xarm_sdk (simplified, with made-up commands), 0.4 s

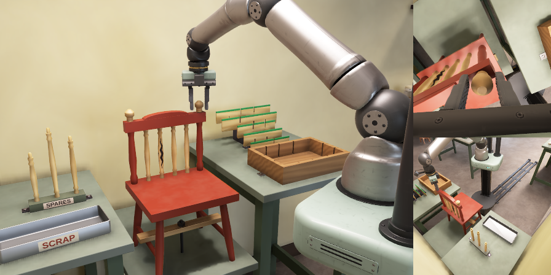R 685 -118 282, 0 0 -100, -69 -73 0, 39. Base. Camera -215 820 585, 65 -70 -30, -74 -68 -1
arm.set_servo_cartesian([684.9, -118.4, 281.6, -180.0, -0.2, -43.5])
arm.set_gripper_position(300)
base.move(0.0, 0.0, 0.0)

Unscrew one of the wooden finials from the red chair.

arm.set_servo_cartesian([685.3, -118.6, 282.0, -179.9, -0.1, -94.8])
